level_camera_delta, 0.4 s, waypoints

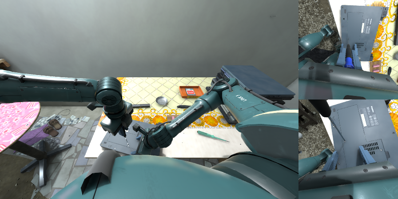R -67 533 201, -55 82 15, 25 -1 97, 66. L -106 382 205, -1 100 1, 44 0 90, 17. Base. Head -20 45. Camera 572, 0 71 71, 100 0 0

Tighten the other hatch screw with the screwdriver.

R500503501501500499501 L497503498499614500483 B500500500
